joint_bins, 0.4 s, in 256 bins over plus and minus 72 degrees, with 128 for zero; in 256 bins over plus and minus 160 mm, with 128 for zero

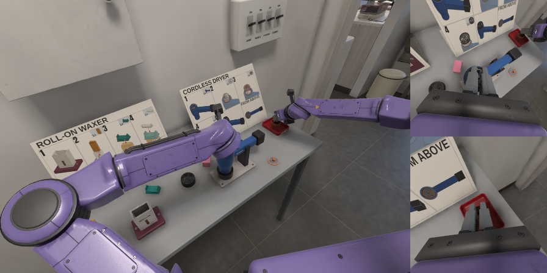R joints 108 29 52 73 66 39 47, 752 -202 64, 71 5 -71, 6 -100 0, 11. L joints 127 52 68 128 52 71 48, 515 114 193, 68 -20 -71, -28 -96 0, 11. Torso joints 663. Base. Camera 58 213 640, 74 -5 -67, -15 -99 -8

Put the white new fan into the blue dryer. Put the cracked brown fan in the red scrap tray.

124 127 127 127 124 125 133 0 127 128 127 129 127 128 129 0 128 128 128 128
